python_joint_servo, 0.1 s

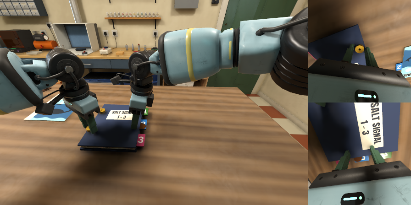R joints 155 5 -123 73 -45 63 149, 593 12 41, 4 21 -98, 99 -14 1, 60. L joints 135 32 -88 89 -82 97 -165, 569 165 46, 0 0 -100, 67 74 0, 33. Torso joints 269. Base. Head -7 34. Camera 242 -11 348, 82 -11 -56, -13 -99 0
right.servo_j([2.698, 0.091, -2.155, 1.270, -0.793, 1.093, 2.593])
right.gripper.move(0.060)
left.servo_j([2.347, 0.562, -1.534, 1.553, -1.439, 1.698, -2.874])
left.gripper.move(0.033)
torso.move(0.269)
base.move(0.000, 0.000, 0.000)
head.move(-0.129, 0.595)

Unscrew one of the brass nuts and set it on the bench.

right.servo_j([2.696, 0.090, -2.159, 1.274, -0.798, 1.085, 2.595])
left.gripper.move(0.012)
